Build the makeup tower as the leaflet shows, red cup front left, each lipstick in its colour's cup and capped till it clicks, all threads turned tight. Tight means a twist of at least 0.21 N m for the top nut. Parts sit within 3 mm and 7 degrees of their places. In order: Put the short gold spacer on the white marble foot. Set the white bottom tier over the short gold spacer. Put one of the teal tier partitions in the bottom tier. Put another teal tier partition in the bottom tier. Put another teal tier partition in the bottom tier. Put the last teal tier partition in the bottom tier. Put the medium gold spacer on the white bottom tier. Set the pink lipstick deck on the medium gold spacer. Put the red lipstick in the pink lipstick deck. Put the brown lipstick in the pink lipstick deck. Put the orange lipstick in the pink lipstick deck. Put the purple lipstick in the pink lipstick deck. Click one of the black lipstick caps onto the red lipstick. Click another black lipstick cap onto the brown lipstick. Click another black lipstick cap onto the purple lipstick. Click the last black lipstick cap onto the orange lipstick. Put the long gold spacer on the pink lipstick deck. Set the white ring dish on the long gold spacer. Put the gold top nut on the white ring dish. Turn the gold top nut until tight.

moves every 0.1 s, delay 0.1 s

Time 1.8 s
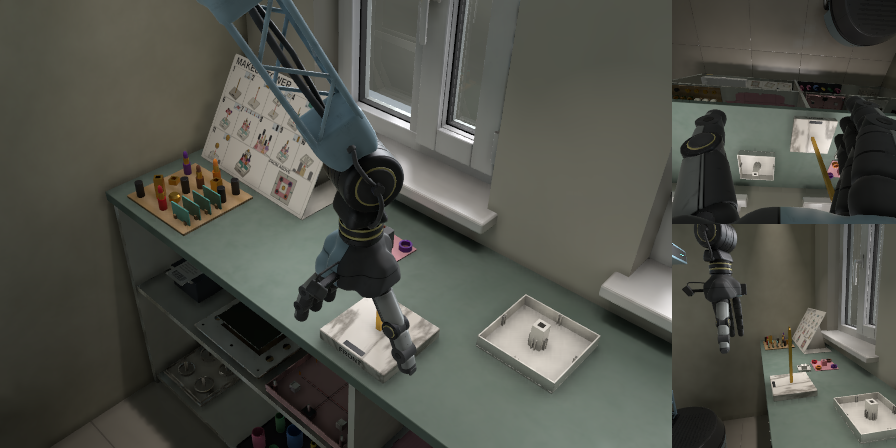C536 R508684434500600500428500569152t500408676i530590678m500590678r470590678e445519418

hold
Ri500503499r500503499
Ri500513494r500513494
Ri500520490r500520490
Ri500528482r500528482
Ri500522485r500522485
Ri500515489r500515489
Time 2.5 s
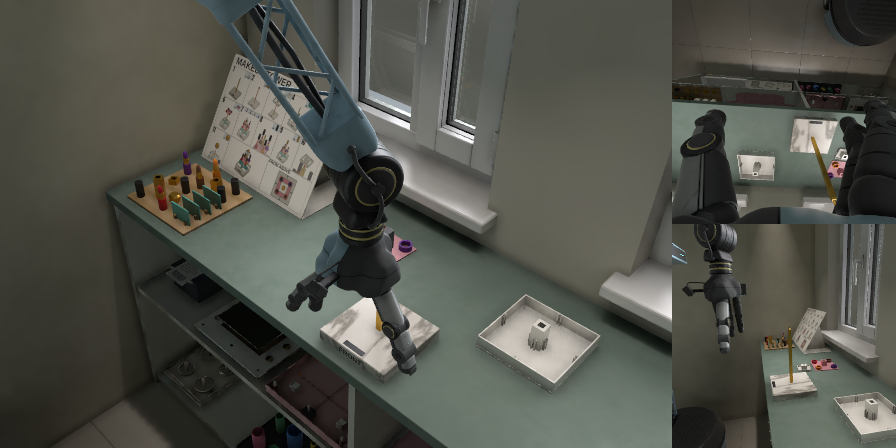C536 R508684434500600500428500569152t500407676i530613666m500590678r470613666e445519418

Ri500508494r500508494
hold
hold
R500499500t500504500m500497500
R500498500t500507500m500493500
Rt500510500m500490500
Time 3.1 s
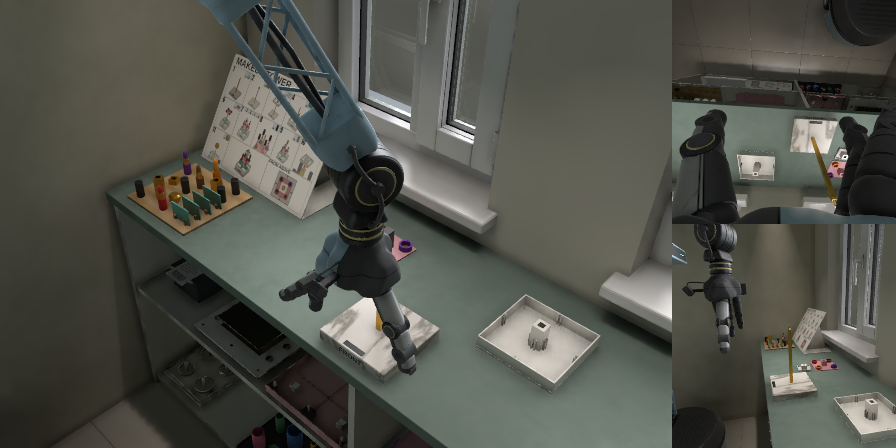C536 R508684434500600500428500569152t500409676i530624658m500588678r470624658e445519418

Rt500511500m500489500
Rt500510499m500490499
Rt500508499m500489499
Rt500507499m500489499
Rt500506500m500489500 B501500499
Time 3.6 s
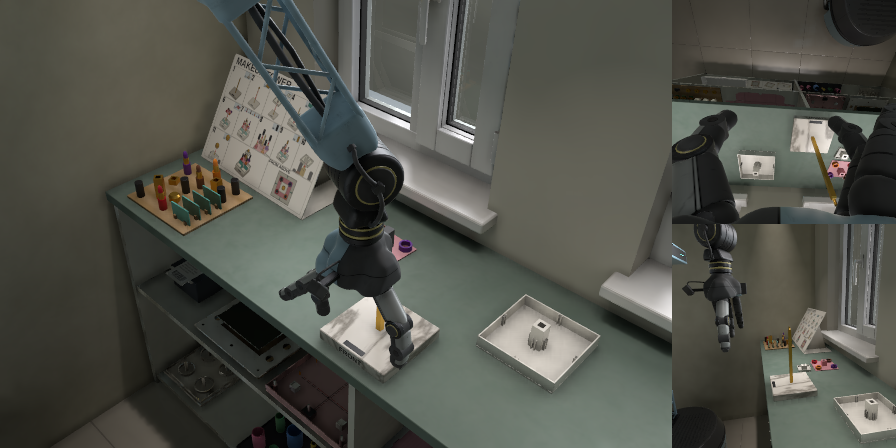C536 R508683434500600500428500569126t500423676i530624658m500573678r470624658e445519418

Rt500507500m500489500 B506500492
Rt500507500m500489500 B517500478
R500500499t500508500m500488500 B529499462
Rt500509500m500488500 B540498449
R501501499t500509500m500488500 B547497440
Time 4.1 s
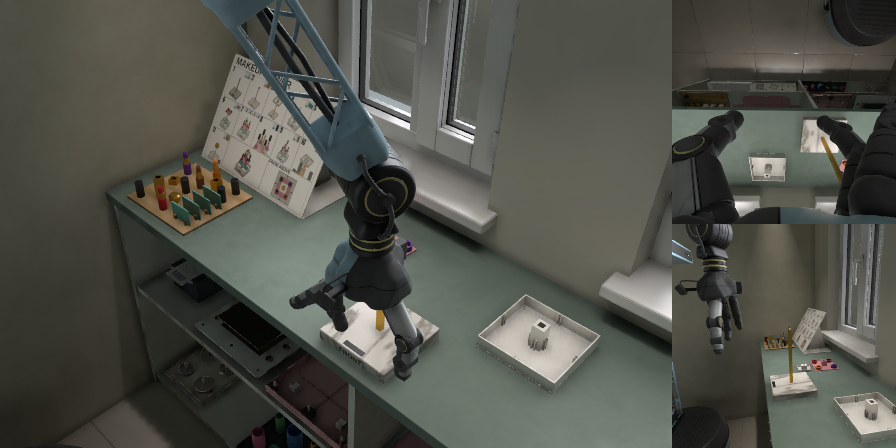C536 R513683425500600500434501575098t500433676i530624658m500555678r470624658e448519415

Rt500509500m500488500 B551497435
R500500499t500509500m500488500 B551497434
Rt500509500m500488500 B549497437
Rt500509500m500488500 B544498444
Rt500510500m500489500 B535498456
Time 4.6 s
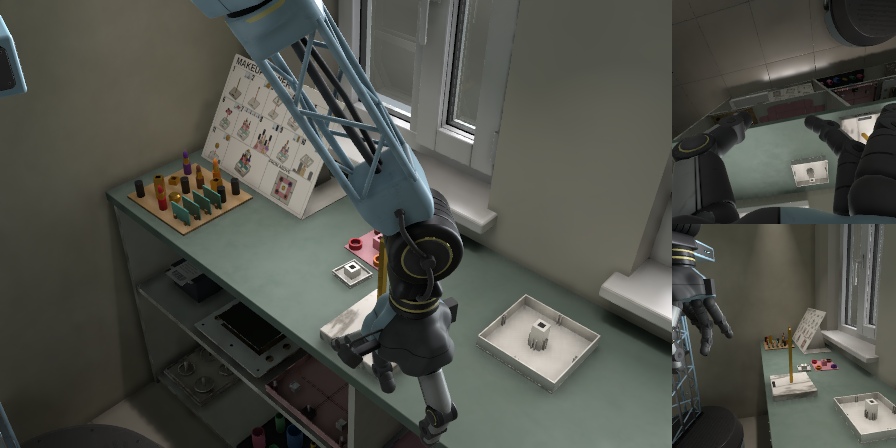C536 R523683397500600500453500588069t500445676i530624658m500537678r470624658e457519402

Rt500511500m500496500 B523499470
R499499501t500512500m500496500 B511500486
Rt500512500
R500499502t500512500
Rt500508500m500500501
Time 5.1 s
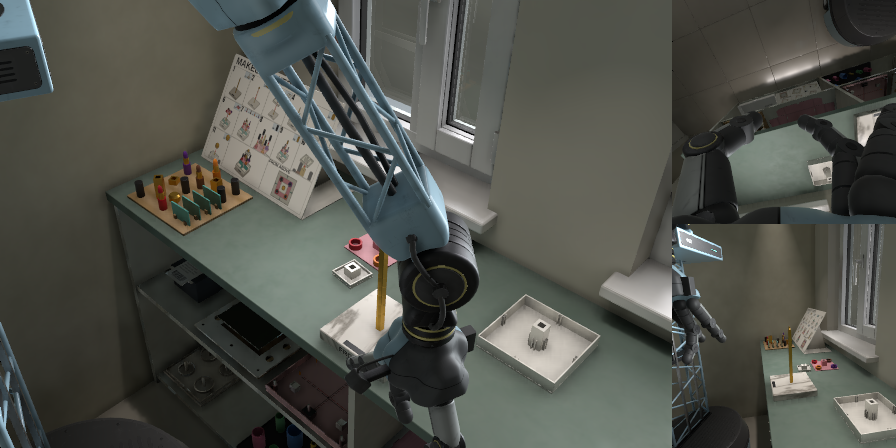C536 R525683389500600500459500591046t500460676i530624658m500529678r470624658e460519397

Rt500505499i500499500m500491498r500499500
Rt500501500i500501499m500499500r500501499
Rt500504500
Rt500506499i500503497m500496499r500503497
Rt500512497i500499501m500485495r500499501
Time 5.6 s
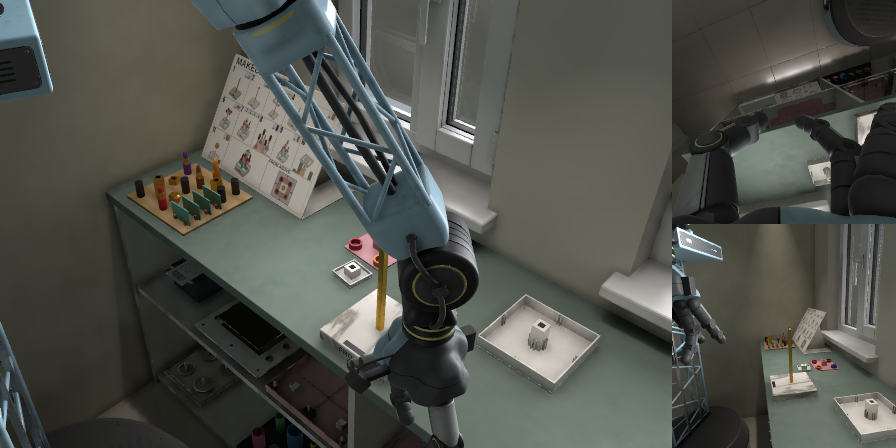C536 R525683389500600500459500591036t500467676i530622660m500526678r470622660e460519397

Rt500502500i500503497m500502501r500503497
Ri500505496m500507502r500505496
R500501500i500505496r500505496
R500505500e500505500
R500510500e500510500
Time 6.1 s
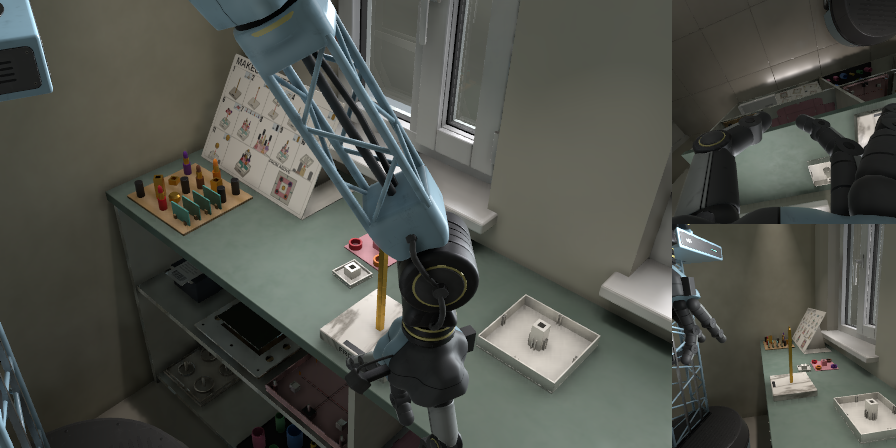C536 R525684389500600500459500591033t500471676i530625657m500527678r470625657e460519397

R500516501e500516500
R500521500e500520500
R499526500e501525500
R500525500e501525500
R500524501e501524500
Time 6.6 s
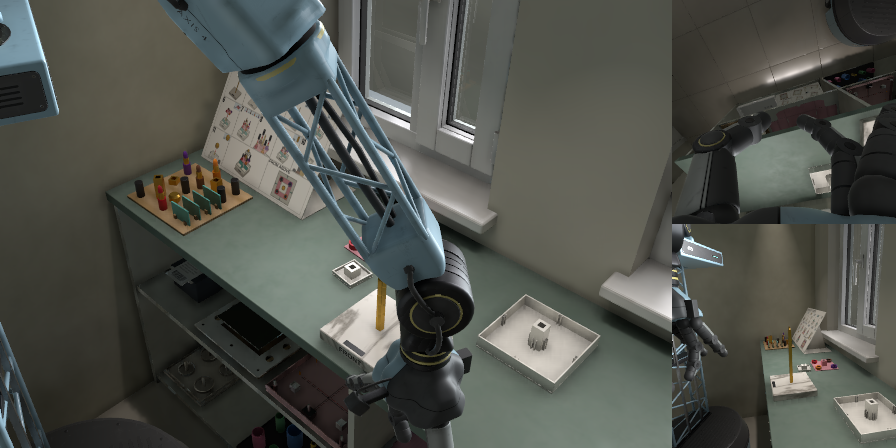C536 R525694389500600500459500591034t500470676i530623658m500528678r470623658e461528397

R500520500e500520500
R500519500e500519500
R500517500e500518500
R500518501e500518500
R500518500e500518500
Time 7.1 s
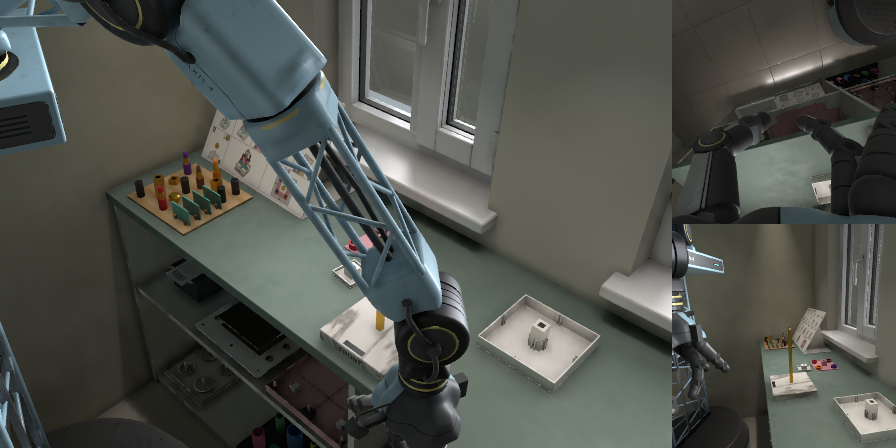C536 R525705389500600500459500591034t500470676i530623658m500528678r470623658e461539397

R500519500e500519500
R499519500e500519500
R500518500e500518501
R500518500e500519501
R500521501e500521500
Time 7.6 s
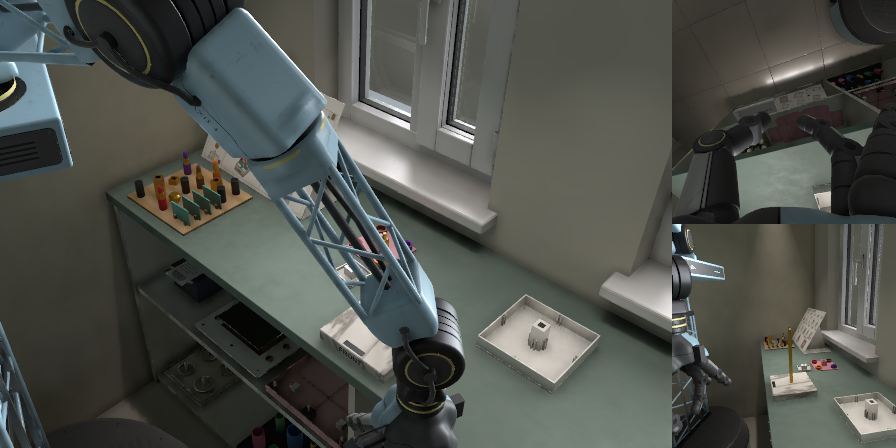C536 R525715389500600500459500591034t500470676i530623658m500528678r470623658e461549397

R500521501e500521500
R500520500e500520500
R500519500e500520500
R499519500e499520500
R500518500e499519500
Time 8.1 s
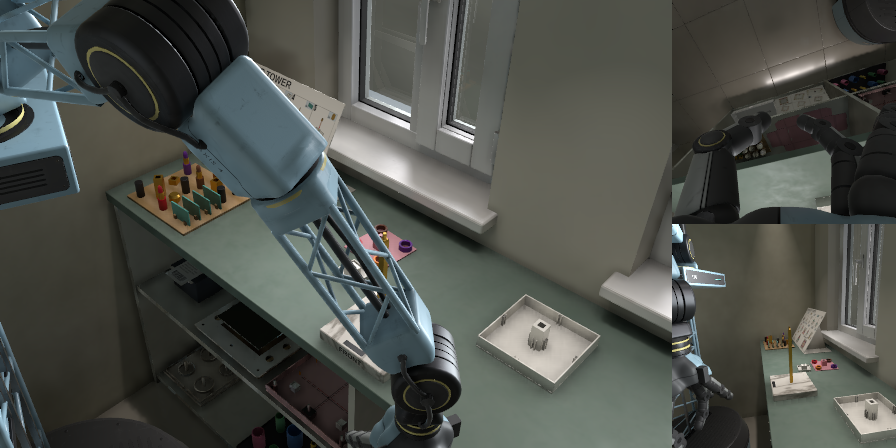C536 R525726389500600500459500591034t500470676i530623658m500528678r470623658e461560397

R500514500e498516500
R500508500
hold
hold
hold
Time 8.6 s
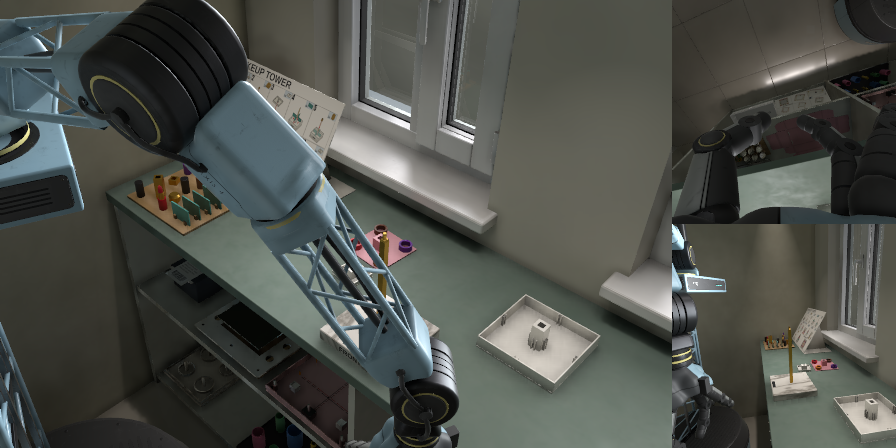C536 R525730389500600500459500591034t500470676i530623658m500528678r470623658e460566397

hold
hold
R498493504500502500500
R494485511500505500500t500498500m500502500
R486483527500508500500t500495500m500505500
R478488542500511501500m500504500
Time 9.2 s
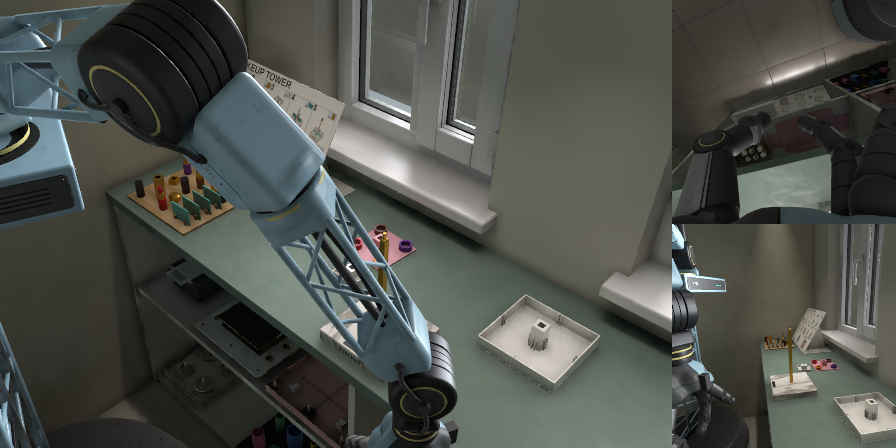C536 R524728391500600500462500593035t500470676i530623658m500528678r470623658e460562399

R472492552500511501500
R470493556500510501500
R468493558500510501500
R469494558500510501500
R469496558500509501500
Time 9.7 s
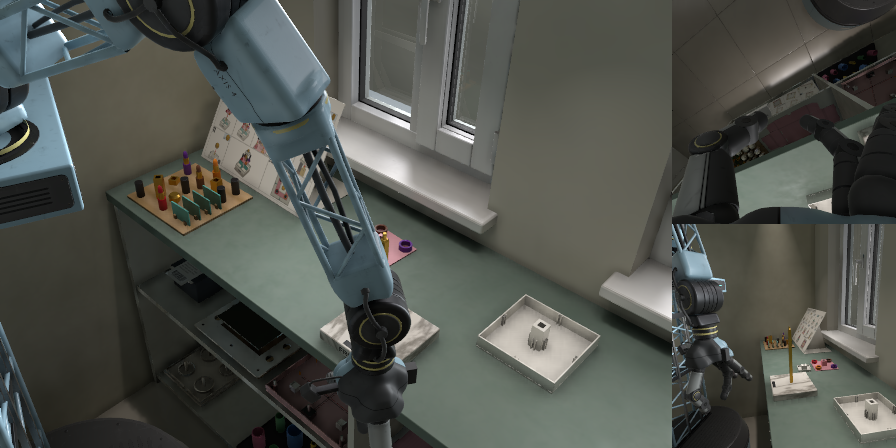C536 R511723417500600500481500598043t500465676i530623658m500532678r470623658e466547418

R469497558500508501500
R469496558500508501500
R469496558500508502500
R469497557500508502500
R468498557500508501500
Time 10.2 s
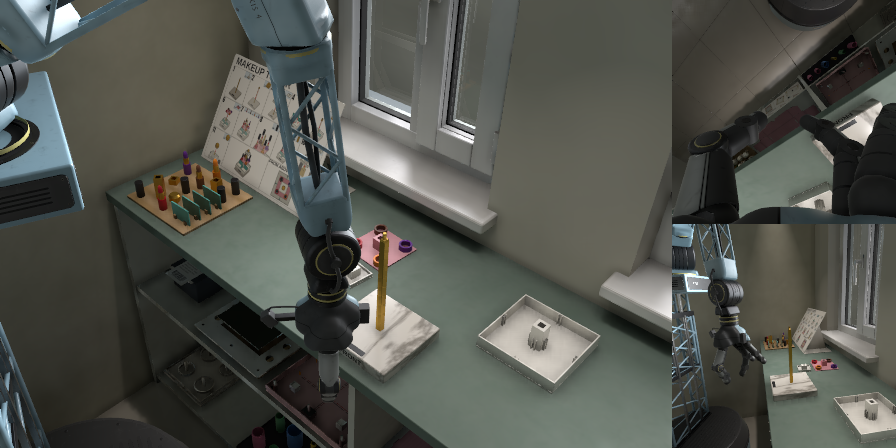C536 R495721448499600500497500600043t500465676i530623658m500532678r470623658e473538448

R468498558500508501500
R469498558500507501500
R469498558500507501500
R469498557500507501500
R469498557500508501500
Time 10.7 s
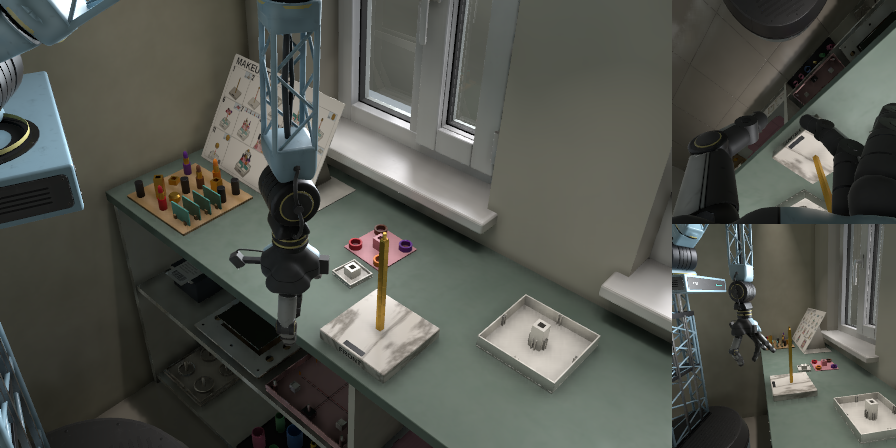C536 R479720478498600500511500599043t500465676i530623658m500532678r470623658e475535480

R469499558500508500500
R468499558500507500500
R468499558500507501500
R469499557500507501500
R470499557501508501500
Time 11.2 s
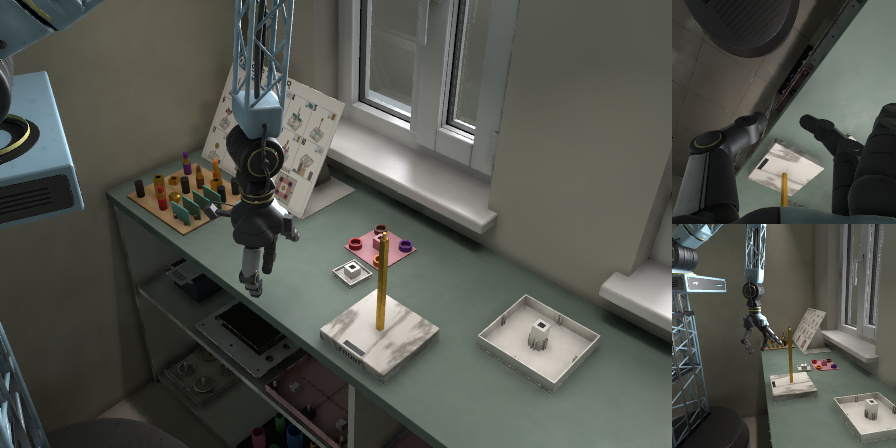C536 R463719509498600500525501597043t500465676i530623658m500532678r470623658e468534511

R469499558501508500500
R469499558500507500500
R469500557500507500500
R469500558501508501500
R469500557501508501500
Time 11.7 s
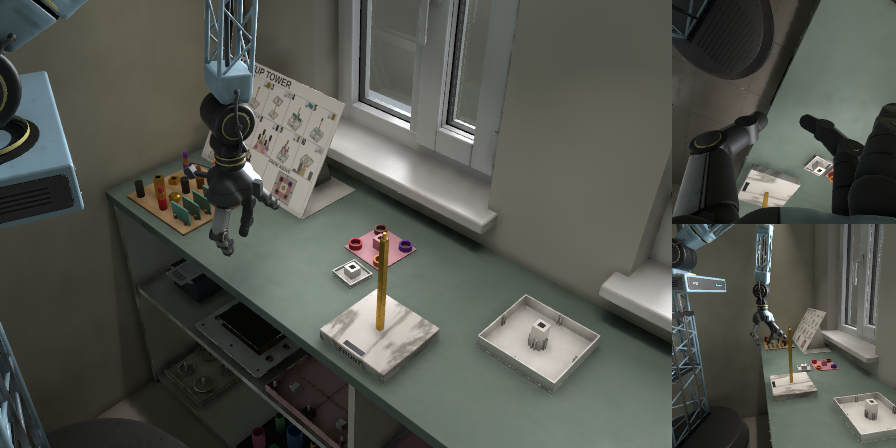C536 R447719540497600500539501592043t500465676i530623658m500532678r470623658e453534538

R469500557500507500500
R469500558500507500500
R469501558501508500500
R470501556501508501500
R470501555501507501500
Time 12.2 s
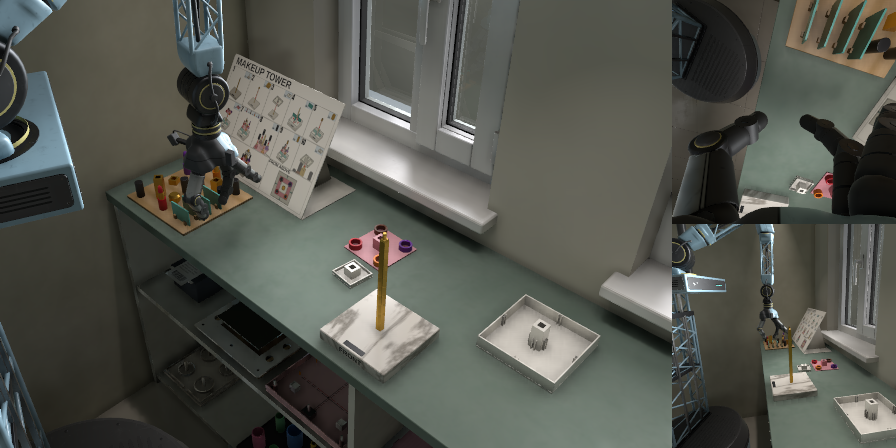C536 R431719570497600501552501585043t500465676i530623658m500532678r470623658e431535560

R470501555501508500500e449505531
R471502555501508500500e444507530
R470502557501508500500e443509528
R469502558500508500500e444511525
R469503557500509500500e445514523
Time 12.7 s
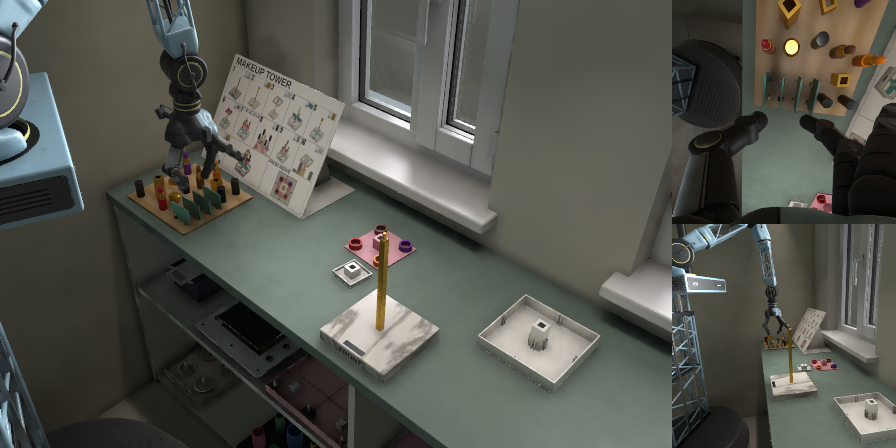C536 R415720600496600502564501576043t500465676i530623658m500532678r470623658e404538577

R469504557501510500500e445518521
R471505554501510499500e449519517
R473506549501510499500e456521515
R480508538501510500500e468519511
R487508526502509500500e480516508
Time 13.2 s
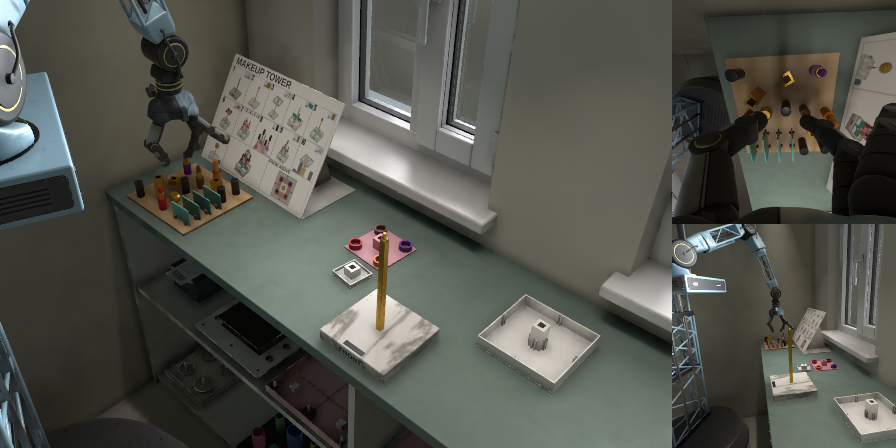C536 R400722628496600502577501564043t500465676i530623658m500532678r470623658e376548587

R494507512
R498502504501502500500
hold
hold
hold
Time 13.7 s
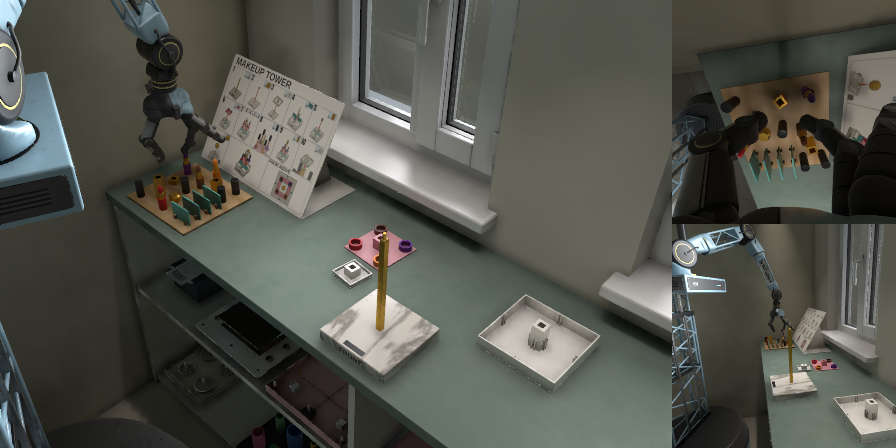C536 R396725636496600504582501557043t500465676i530623658m500532678r470623658e370552590

hold
hold
R501499499
hold
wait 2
R496508498
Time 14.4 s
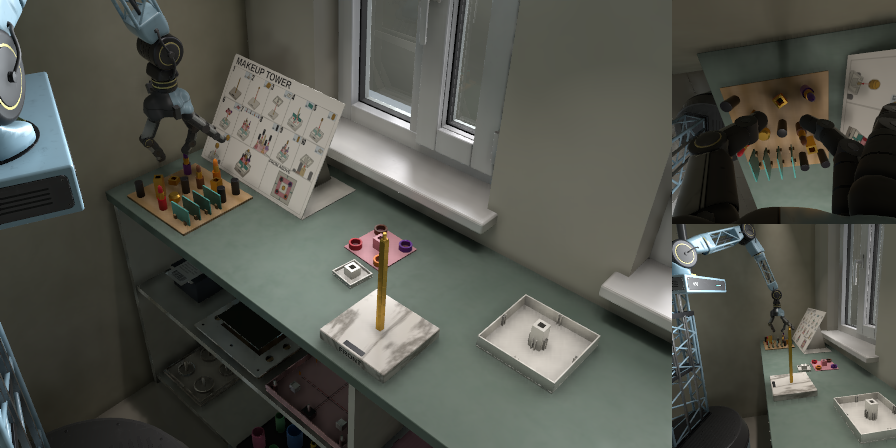C536 R396725635496600504582501557043t500465676i530623658m500532678r470623658e371552590

R493517497
R494525497500499500500
R498528499
R500529500
R500527500
